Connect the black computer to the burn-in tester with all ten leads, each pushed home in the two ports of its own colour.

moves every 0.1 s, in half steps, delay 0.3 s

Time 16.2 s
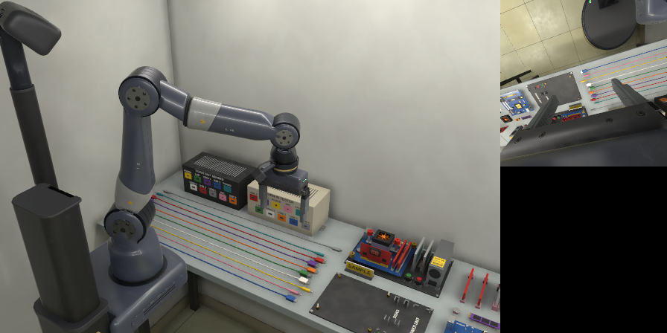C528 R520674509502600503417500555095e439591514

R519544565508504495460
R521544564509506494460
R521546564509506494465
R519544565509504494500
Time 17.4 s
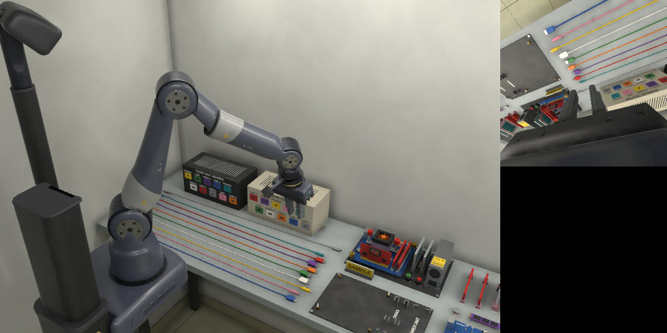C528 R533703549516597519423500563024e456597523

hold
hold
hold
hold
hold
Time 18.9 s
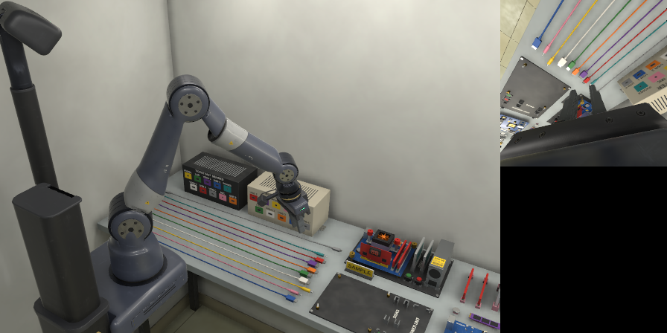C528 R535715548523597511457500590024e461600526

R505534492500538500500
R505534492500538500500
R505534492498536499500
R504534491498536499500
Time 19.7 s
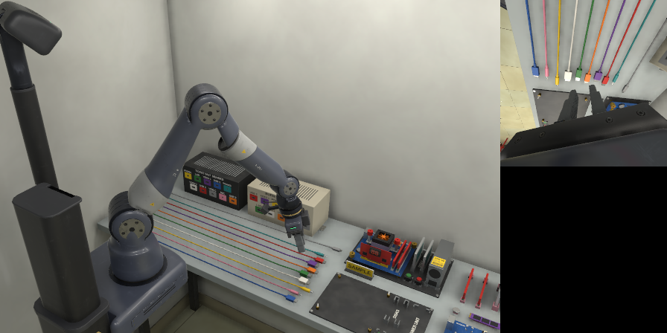C528 R538732544525597496515500599024e473609531

R505534492500538500500
R503532492500534500500
R502518494500520500500
hold
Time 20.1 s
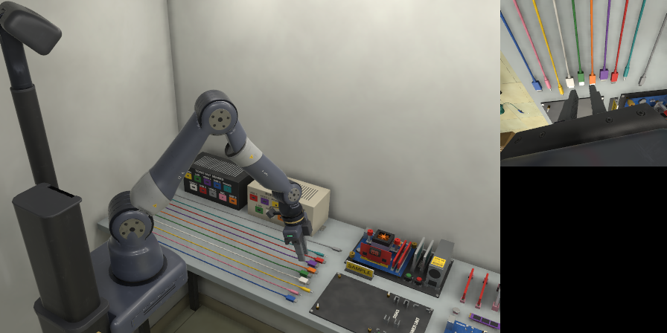C528 R539739543524597490539500592024e477613533

hold
hold
R491524506500508500500
R483546511500514500500
R487544508
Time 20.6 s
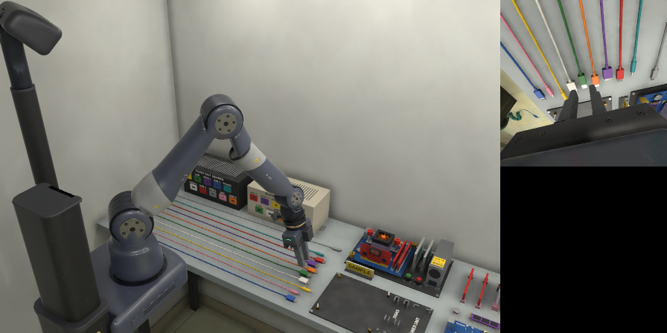C528 R539742542522597487550500587024e480616534

R494530501
R498524499
R500518500
R500516500
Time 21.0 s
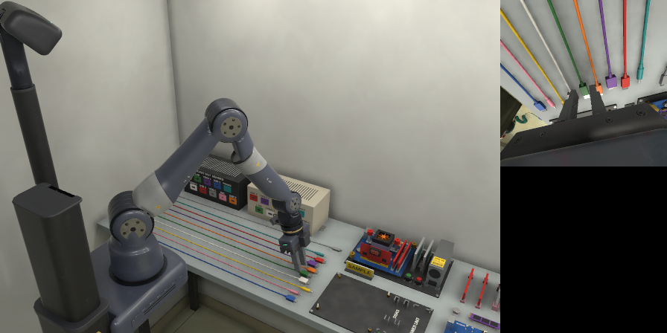C528 R537750544521597486555500583024e484621537

R498512499
R498506499
hold
hold
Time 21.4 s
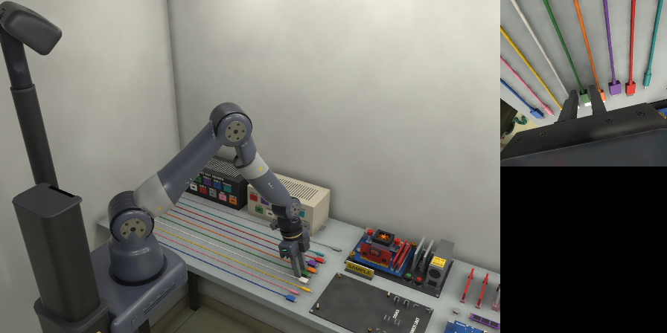C528 R537754544521597486555500583024e486623538

R498504499500500500476
hold
hold
hold
hold
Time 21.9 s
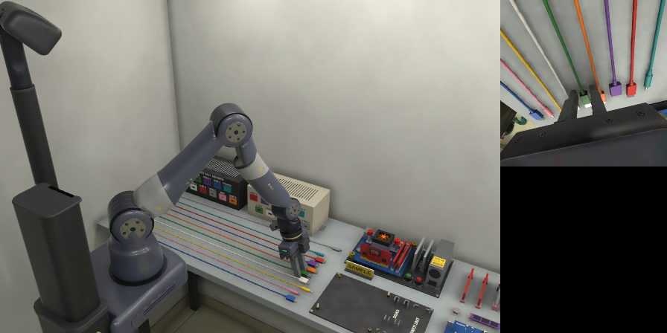C528 R537754544522597486555500583023e486623538

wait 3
R500492500
R501476503500498500500
R492456512500484500500
R485446523500470500500
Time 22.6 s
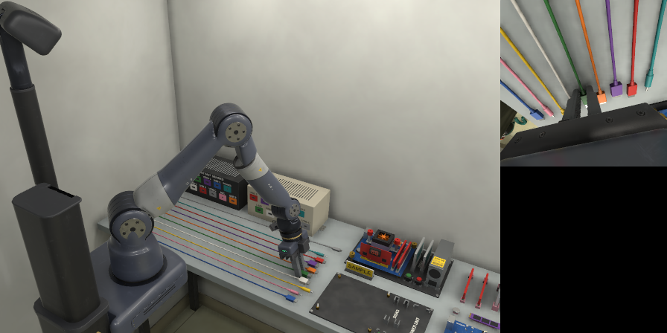C528 R537754543522597486555500583014e486623538

R475456538500464500500
R467472550500464500500
R466486556500462500500
R464494558500462500500
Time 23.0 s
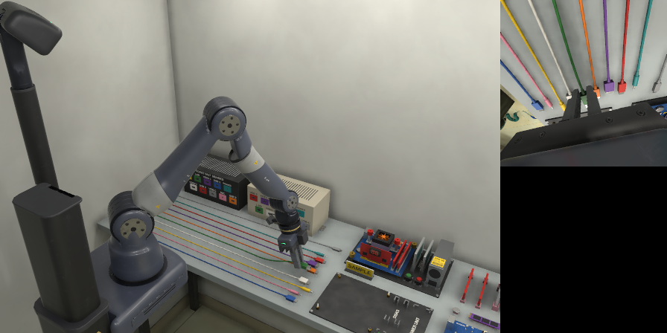C528 R536746546523597489545500589014e481617537

R463498560500462500500
R462500559502462501500
R463500560502464501500
R464498558500464500500
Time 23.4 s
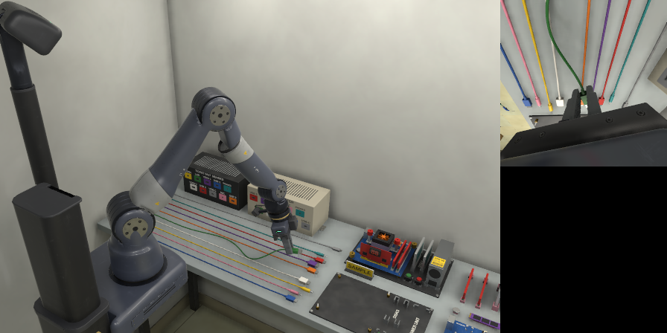C528 R529742558526596495518500598014e474613542

R464498558500462500500
R463500560502462501500
R462500559502462501500
R462500559500462500500
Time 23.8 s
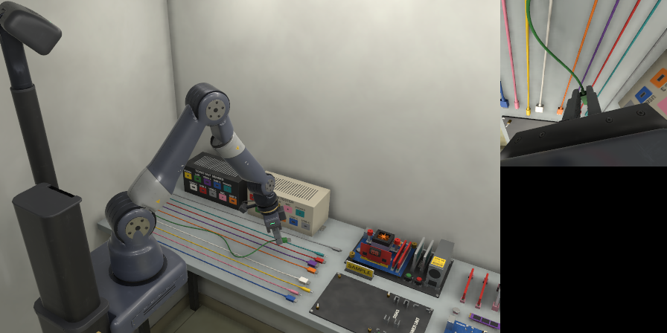C528 R520742571526597502490500599014e470612547

R464498558500464500500
R464500558500464500500
R464500558502462501500
R464498558502462501500
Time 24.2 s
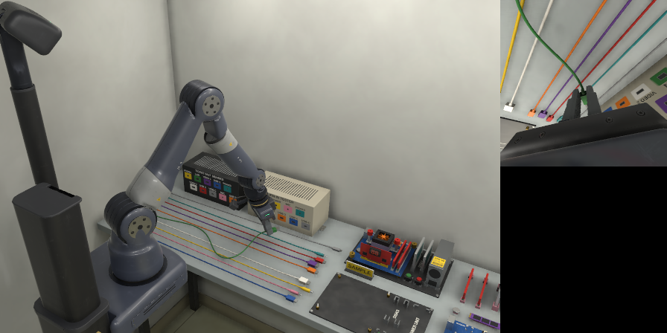C528 R512742584524597510461500592014e466612553

R464498558500462500500
R466502559500462500500
R475510553502462501500
R487516542502466501500
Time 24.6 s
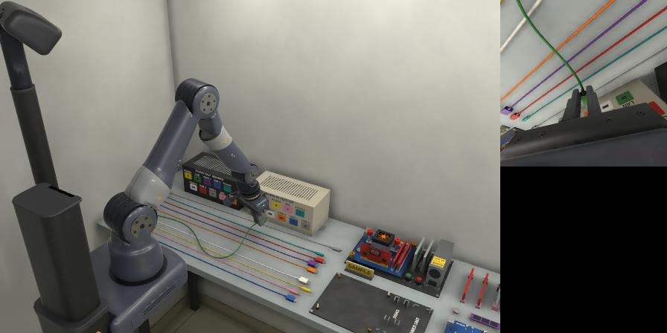C528 R503742599520597517434500575014e462613559

R495516526500478500500
R501512513
R502506504
hold
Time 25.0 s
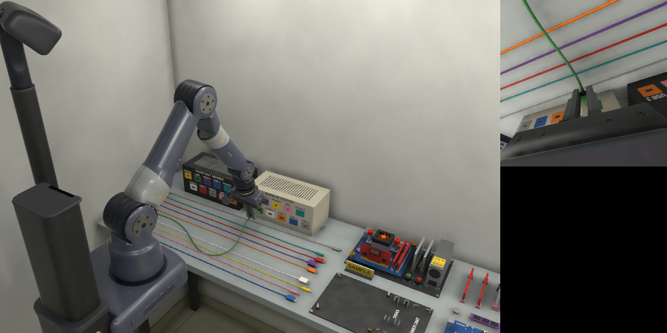C528 R499745609514597521417500556014e462616564

hold
R502498504
R505498508
R505500508
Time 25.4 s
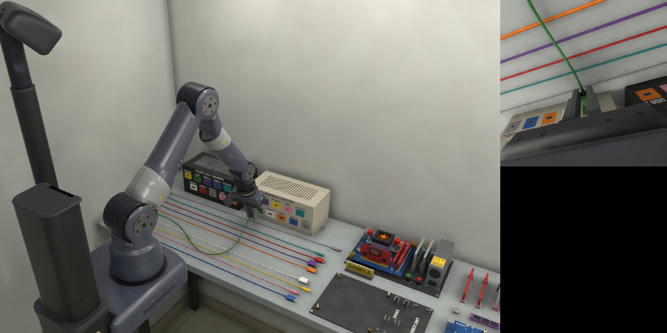C528 R499747610514597521416500554014e463617565

R505500508
R506498509
R506498509
R508496510
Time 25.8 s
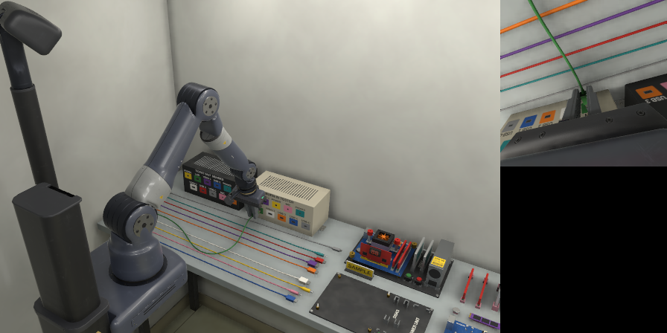C528 R500747612514597521416500555014e463618565

R510496514
R512498515
R512498518504500498500
R515498522
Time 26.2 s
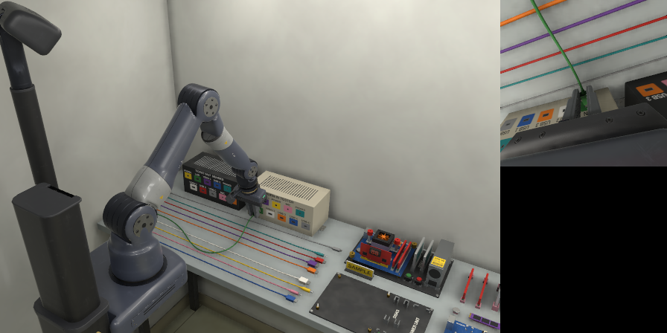C528 R501747614513597521416500554014e463619566

R516498523
R514498519
R512498518
R510498511
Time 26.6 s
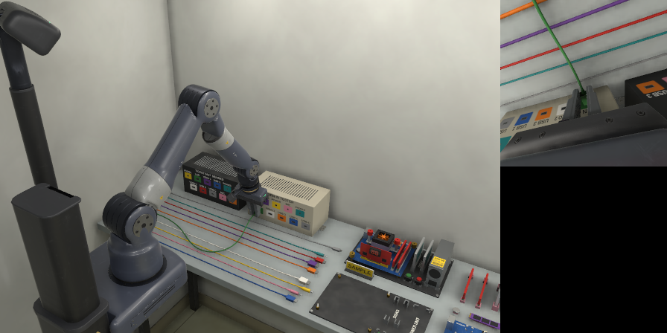C528 R502747615513597520416500554014e464620567

R506498506
R502498501
R501498498
R499498497
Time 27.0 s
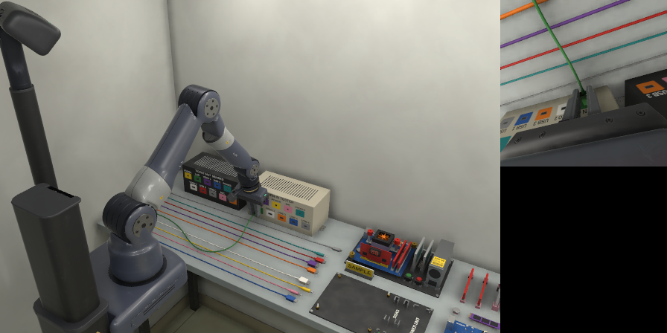C528 R502747615513597520416500554014e464620567

hold
hold
R502498504
R506496509
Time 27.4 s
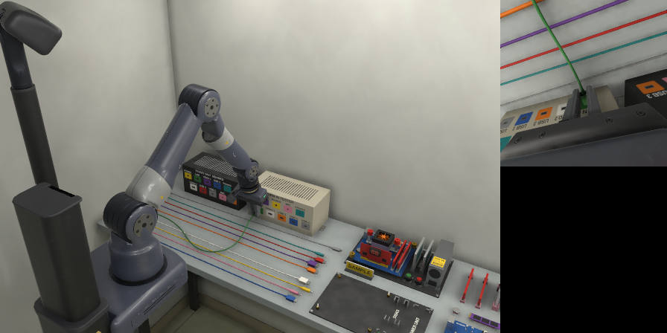C528 R502747615514597521416500554014e463619567

R510498514
R514498519
R516498523
R519498526
hold
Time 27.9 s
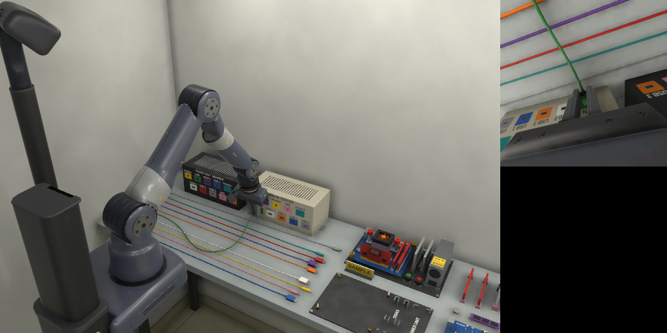C528 R502747615513597520416500554014e464620567

hold
R512498518
R508498510
R505498503
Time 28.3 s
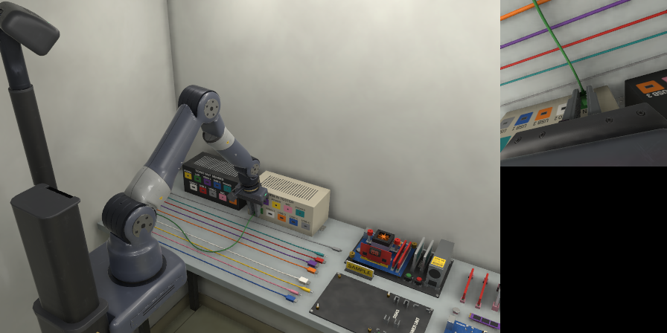C528 R502746615512598519416500555014e464620567

R501498498
hold
hold
R500498500501500498513
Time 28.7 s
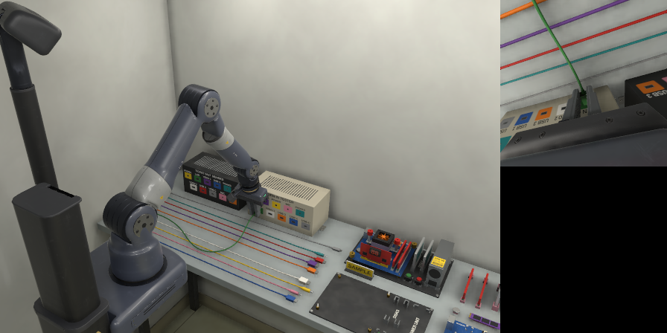C528 R502747615513597521416500554014e464619567

hold
hold
hold
R499496497
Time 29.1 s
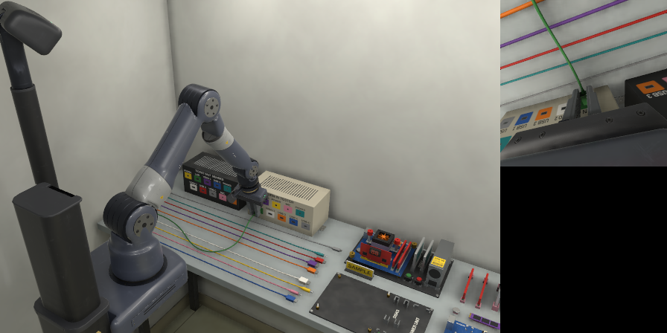C528 R502747615514597521416500554023e463619567

R497484493
R496470488500504500500
R500458471500516500500
R506456454500530500500
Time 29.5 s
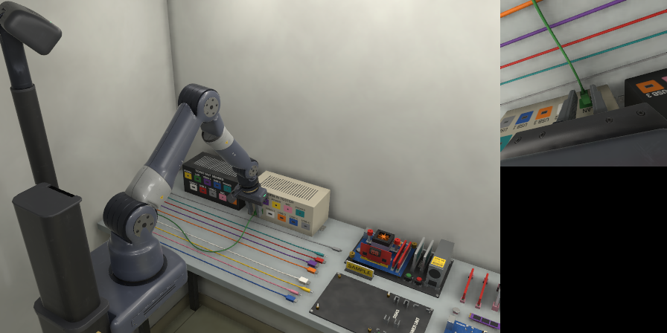C528 R502746615514597522416500554027e463619566

R517470437502536501500
R528488428500538500500
R533498424500538500500
R532498425500538500500
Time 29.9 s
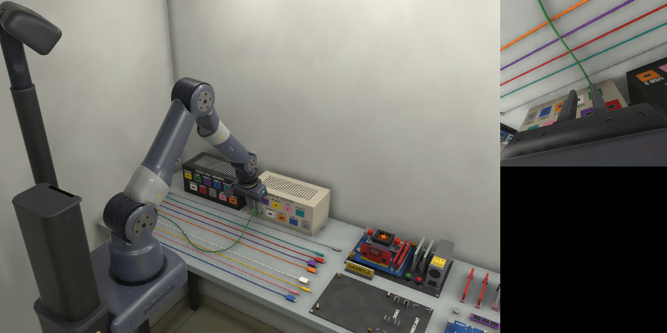C528 R504737606518596519428500569027e460611559

R533500424500538500500
R533500424498538499500
R532500425498538499500
R532498425500538500500
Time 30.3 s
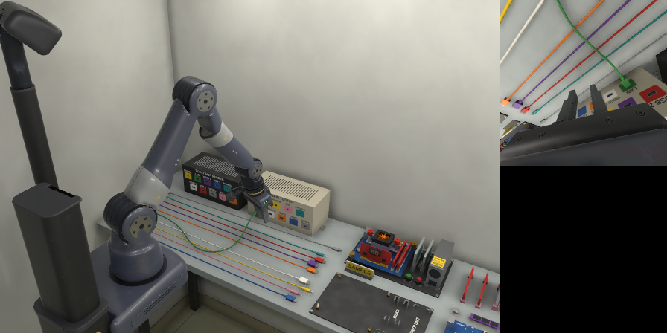C528 R510737591522597514448499585027e462609553

R533498424500536500500
R533498424500536500500
R532500425500538500500
R533500424498538499500
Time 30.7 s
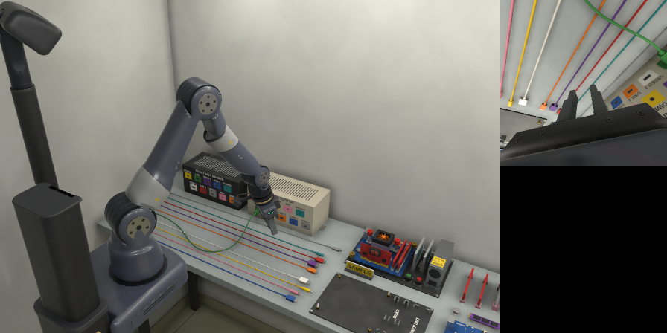C528 R519737573525597506478499597027e466608545

R533498424498538499500
R532498425500538500500
R532500425500538500500
R532504425500536500500
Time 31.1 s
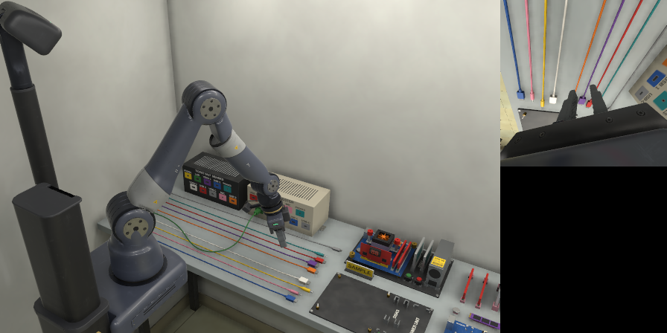C528 R525737558526597500503500600027e469608540

R533508431498536499500
R529514440498538499500
R525518459500538500500
R518520476500536500500
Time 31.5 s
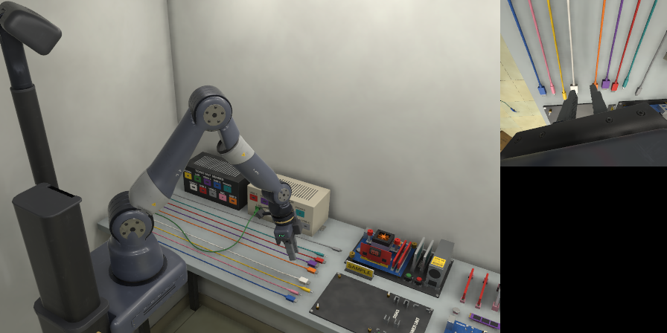C528 R533738542525597493531499595027e473610533

R509512489498522499500
hold
R498498499500500500500
hold
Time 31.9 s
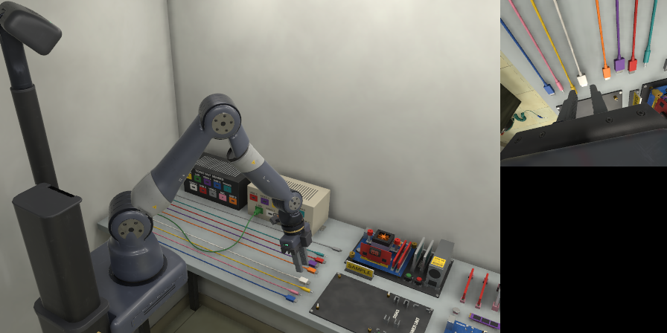C528 R538742534522597486556500583027e480615531

hold
R499524502
R499548502
R499546502
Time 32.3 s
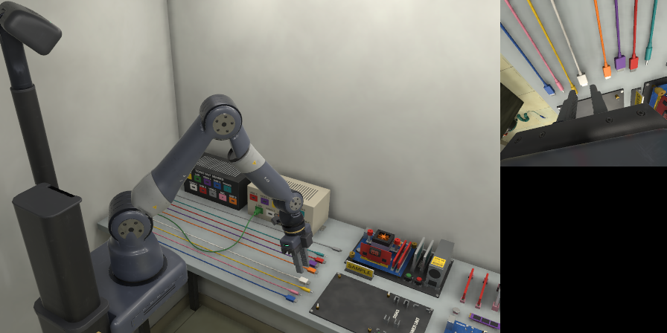C528 R538742534522597486556500583027e480615531

R498530499
R498522499
R498518499
R500514500
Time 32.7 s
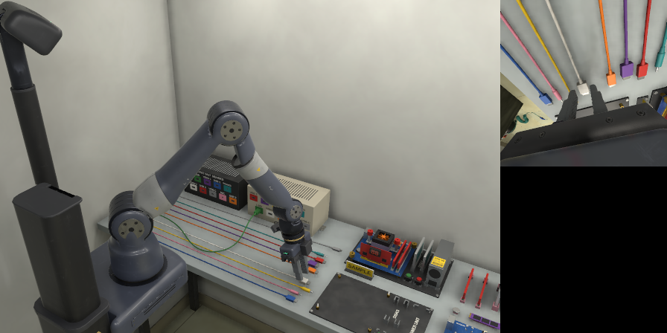C528 R538750535522597486556500583027e484619532

R500512500
hold
hold
R498502499500500500473
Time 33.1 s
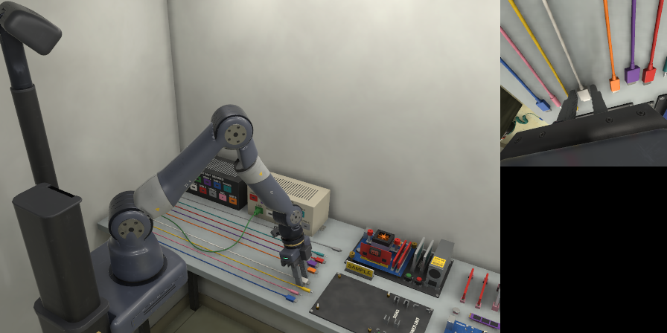C528 R538754535522597486556500583027e487622532

hold
hold
hold
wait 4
R498502499
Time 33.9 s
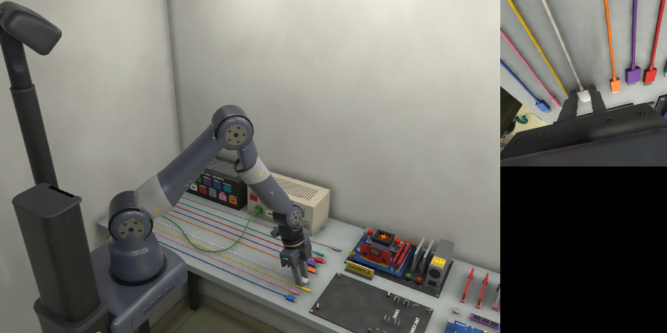C528 R538754535522597486556500583020e487623532

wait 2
R498488499
R498474503500498500500
R493456514500484500500
R487448527500470500500
R482458543500464500500
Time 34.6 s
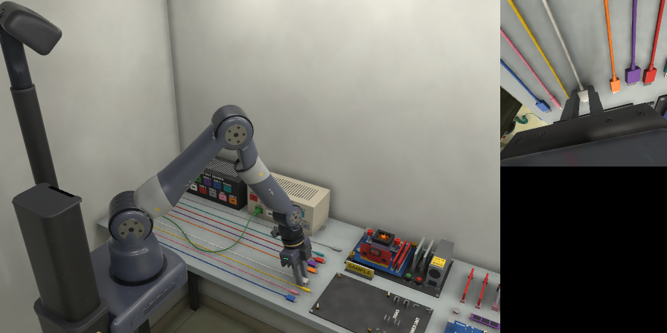C528 R538753535522597486556500583019e485621532

R478474555500462500500
R476488563500462500500
R474494565500462500500
R473498563501462503500
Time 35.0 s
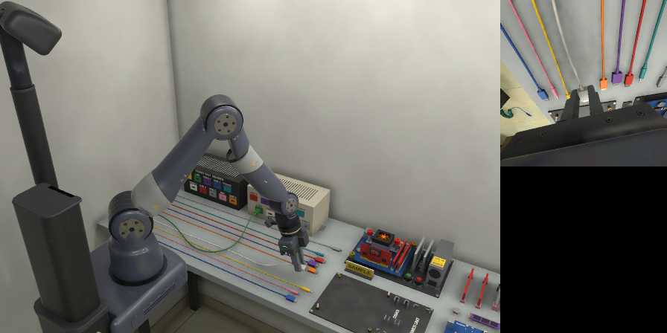C528 R536744540524596490539500592019e480615533

R474500562502462501500
R476500563500462500500
R474498565500464500500
R474498565502464501500
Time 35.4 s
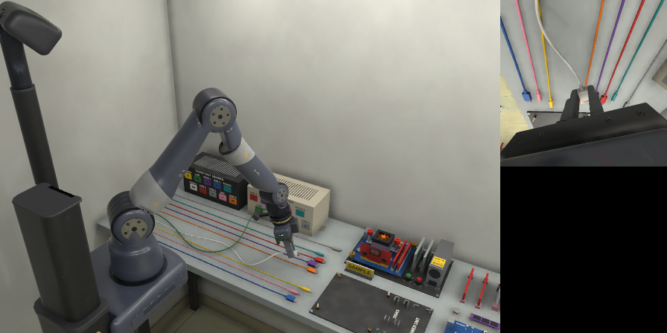C528 R530742554526597497511500599019e475613539

R473500563502462501500
R474500562500462500500
R476500563500462500500
R474498565502462501500
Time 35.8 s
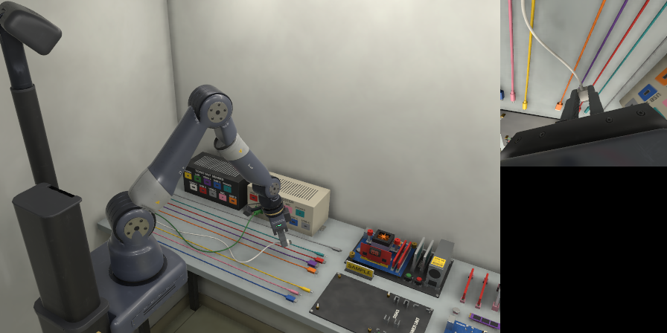C528 R524742568525597504482500598019e472613545

R474498565502462501500
R473500563500462500500
R473500563501462498500
R476498563503464499500
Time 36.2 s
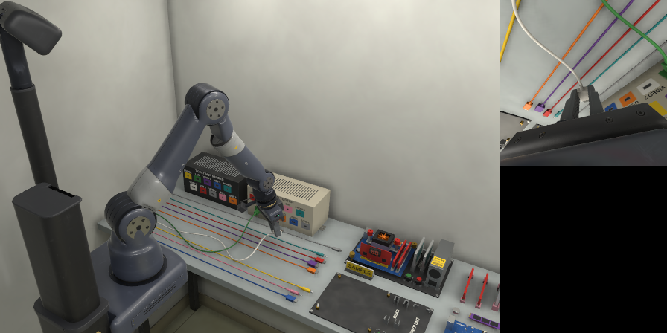C528 R518742584522597512452500588019e469614552

R477500561502464501500
R484508554500462500500
R493514543500464500500
R500514529500480500500
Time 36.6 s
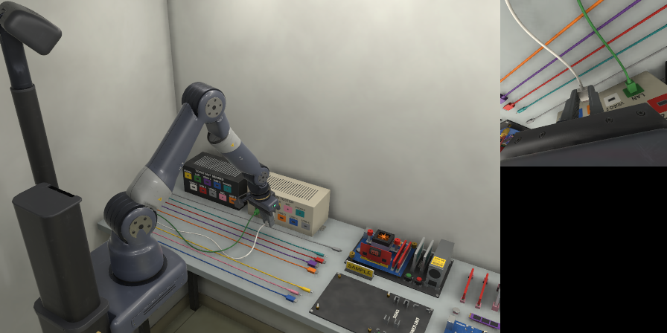C528 R513743597519597518431500573019e467615556

R503514514500494500500
R502508504
hold
hold
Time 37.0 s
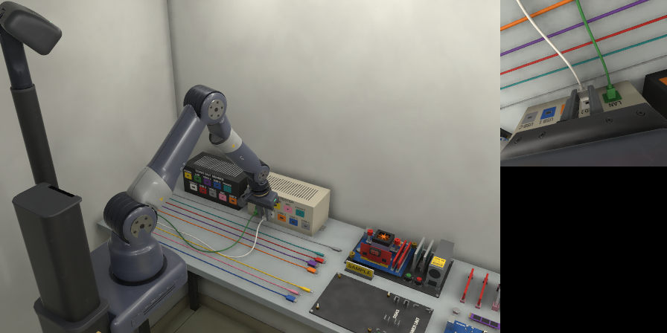C528 R511745607514597521416500555019e468619561

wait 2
R500496500
R501496503
R504498505
R506500506
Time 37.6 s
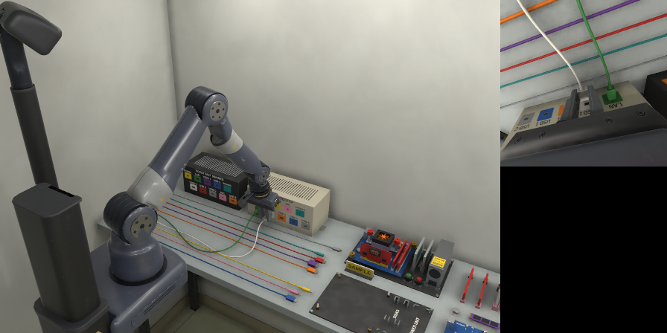C528 R511746607514597521416500555019e469620562

R506498509
R507498512
R510498514
R512498518503500499500
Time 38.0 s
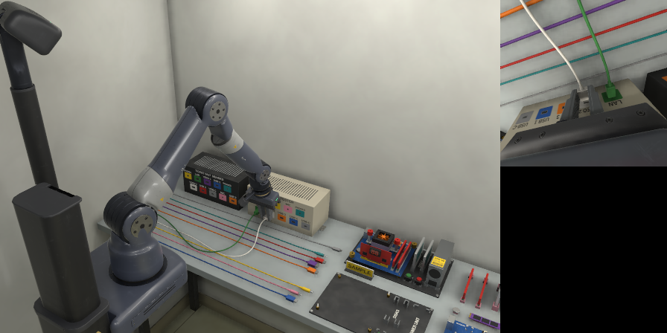C528 R512746609514597521416500555019e469620562

R514500519
R515500522
R512498518
R511498517
